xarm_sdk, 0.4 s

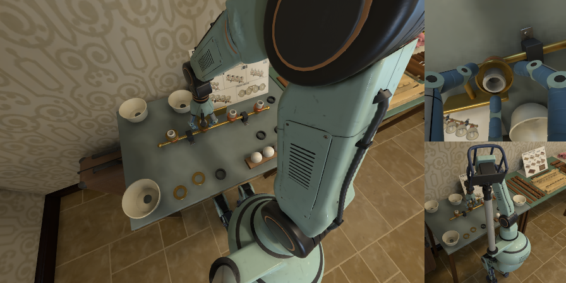R 402 83 102, 0 1 -100, 72 69 0, 56, tips 0 -33 147, 32 18 146, -33 19 147. Base. Head -22 62. Camera 37 186 625, 44 -18 -88, -38 -93 0
arm.set_servo_cartesian([402.5, 82.7, 101.5, 179.8, -0.3, 133.9])
arm.set_gripper_position(334)
arm.move_thumb(0.0, -33.0, 146.8)
arm.move_index(31.9, 18.3, 146.5)
arm.move_middle(-32.7, 19.4, 147.0)
base.move(0.0, 0.0, 0.0)
head.move(-22.0, 61.9)

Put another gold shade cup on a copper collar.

arm.set_servo_cartesian([339.3, 134.9, 119.6, 180.3, -0.3, 139.2])
arm.set_gripper_position(462)
arm.move_thumb(0.0, -46.8, 146.6)
arm.move_index(40.4, 23.0, 146.5)
arm.move_middle(-40.2, 24.1, 146.1)
base.move(-0.1, 0.0, 0.0)
